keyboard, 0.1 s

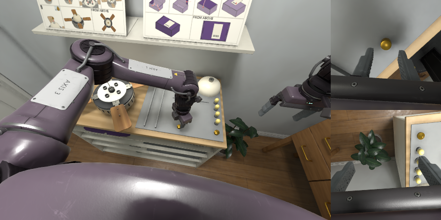R 417 403 238, 0 100 0, -98 0 18, 110. L 76 605 313, 0 100 0, 42 0 -91, 42. Base. Head 10 57. Camera 1496, 0 84 54, 100 0 0

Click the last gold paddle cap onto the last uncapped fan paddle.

L> f4
